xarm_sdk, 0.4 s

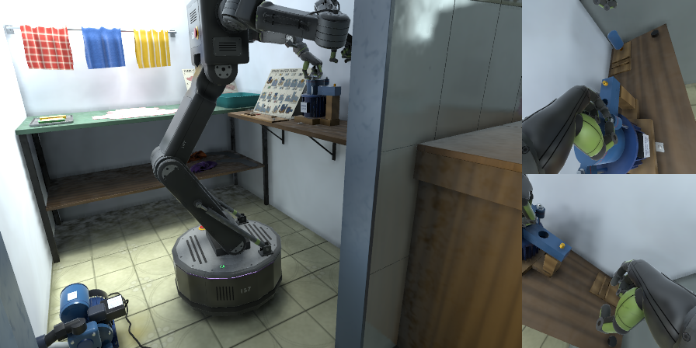R 473 -184 1036, 0 0 -100, 99 13 0, 23, tips 17 21 106, 17 73 107, 6 44 74, -10 40 66, -21 39 60. L 495 69 964, 0 0 -100, -60 80 0, 0, tips 18 -36 105, 19 -56 107, 7 -44 66, -10 -42 58, -22 -41 53. Base. Camera -329 -1296 1027, 35 88 -32, 93 -38 -3
right.set_servo_cartesian([472.9, -184.2, 1035.8, 179.8, 0.2, 97.7])
right.set_gripper_position(204)
right.move_thumb(16.8, 20.5, 106.2)
right.move_index(16.9, 73.2, 107.3)
right.move_middle(6.2, 43.8, 74.3)
right.move_ring(-9.6, 39.8, 65.9)
right.move_little(-21.1, 39.2, 59.9)
left.set_servo_cartesian([495.3, 69.2, 964.4, -179.9, 0.2, -142.9])
left.set_gripper_position(0)
left.move_thumb(17.5, -35.8, 105.1)
left.move_index(18.8, -56.2, 106.7)
left.move_middle(6.7, -44.4, 65.7)
left.move_ring(-9.6, -41.9, 58.5)
left.move_little(-22.3, -40.8, 53.2)
base.move(0.0, 0.0, 0.0)

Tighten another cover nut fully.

right.set_servo_cartesian([473.0, -184.2, 1035.7, 179.8, 0.2, 97.8])
right.set_gripper_position(209)
right.move_index(16.6, 74.0, 107.6)
right.move_middle(6.2, 43.9, 74.4)
right.move_ring(-9.7, 39.9, 65.6)
right.move_little(-20.6, 39.2, 59.9)
left.set_servo_cartesian([495.3, 69.6, 962.0, -180.2, 0.3, -142.9])
left.set_gripper_position(86)
left.move_thumb(17.6, -29.5, 106.5)
left.move_index(17.8, -64.9, 107.6)
left.move_middle(6.7, -43.4, 73.7)
left.move_ring(-9.6, -40.7, 65.7)
left.move_little(-21.0, -39.2, 60.1)
